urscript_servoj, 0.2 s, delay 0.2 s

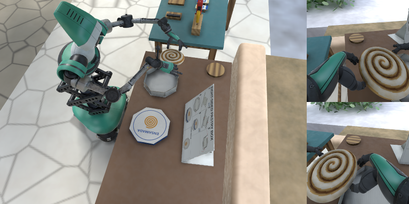R joints 85 13 -59 79 47 -66 74, 671 92 110, 1 57 -82, 99 -9 -5, 65, tips 13 7 124, 23 87 125, 6 86 125, -18 144 97, -39 124 85. L joints 73 54 -41 84 80 -64 37, 669 257 109, 0 -58 -82, -99 -10 7, 64, tips 14 -7 124, 23 -86 126, 7 -87 125, -17 -145 97, -38 -123 85. Torso joints 132. Base. Camera 853 -998 1405, -15 50 -85, 98 22 -5
servoj([1.4892, 0.2323, -1.0250, 1.3728, 0.8185, -1.1562, 1.2838]) # right
rq_move(82) # right
set_thumb([0.013, 0.007, 0.124]) # right
set_index([0.023, 0.087, 0.125]) # right
set_middle([0.006, 0.086, 0.125]) # right
set_ring([-0.018, 0.144, 0.097]) # right
set_little([-0.039, 0.124, 0.085]) # right
servoj([1.2786, 0.9402, -0.7123, 1.4720, 1.4005, -1.1153, 0.6387]) # left
rq_move(84) # left
set_thumb([0.014, -0.007, 0.124]) # left
set_index([0.023, -0.086, 0.126]) # left
set_middle([0.007, -0.087, 0.125]) # left
set_ring([-0.017, -0.145, 0.097]) # left
set_little([-0.038, -0.123, 0.085]) # left
set_torso([0.132])
set_base([0.000, 0.000, 0.0000])

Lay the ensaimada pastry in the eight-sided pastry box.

servoj([1.4905, 0.2321, -1.0246, 1.3776, 0.8192, -1.1575, 1.2855]) # right
rq_move(83) # right
set_thumb([0.015, 0.006, 0.124]) # right
set_index([0.024, 0.087, 0.126]) # right
servoj([1.2801, 0.9409, -0.7112, 1.4765, 1.4026, -1.1165, 0.6395]) # left
rq_move(83) # left
set_thumb([0.015, -0.006, 0.125]) # left
set_base([-0.016, 0.002, -0.0032])
